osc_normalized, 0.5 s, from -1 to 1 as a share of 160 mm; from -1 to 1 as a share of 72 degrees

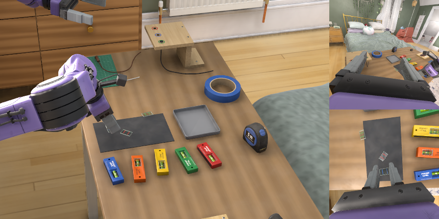R 484 -9 48, 41 4 -91, 11 -99 0, 29. L 496 282 241, 85 -52 -10, -53 -85 -5, 94. Camera 282 -1146 1038, 23 74 -63, 96 -27 4

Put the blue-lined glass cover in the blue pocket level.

[-0.075, -0.653, -0.020, 0.002, -0.003, -0.006, 0.43, 0.000, 0.000, 0.000, 0.000, 0.000, 0.000, -1.00]
